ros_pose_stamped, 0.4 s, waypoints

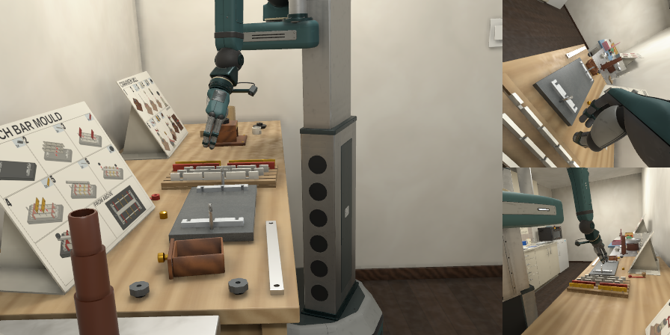R 64 510 127, 27 10 -96, -36 93 0, 20, tips 15 29 125, 21 64 126, 4 65 125. Base. Camera -620 1662 412, 43 -87 -26, -90 -43 -5
pose: {position: {x: 0.0640, y: 0.5097, z: 0.1271}, orientation: {x: -0.181, y: 0.972, z: 0.026, w: 0.146}}
gripper: {position: 0.0200}
thumb: {thumb_x: 0.0149, thumb_y: 0.0293, thumb_z: 0.1246}
index: {index_x: 0.0211, index_y: 0.0639, index_z: 0.1256}
middle: {middle_x: 0.0041, middle_y: 0.0646, middle_z: 0.1251}
base: {forward: 0.0000, left: 0.0000, turn_left: 0.000}

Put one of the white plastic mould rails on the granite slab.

pose: {position: {x: 0.0649, y: 0.4966, z: 0.0495}, orientation: {x: -0.181, y: 0.972, z: 0.026, w: 0.146}}
gripper: {position: 0.0201}
thumb: {thumb_x: 0.0148, thumb_y: 0.0292, thumb_z: 0.1243}
index: {index_x: 0.0211, index_y: 0.0640, index_z: 0.1253}
middle: {middle_x: 0.0041, middle_y: 0.0648, middle_z: 0.1251}
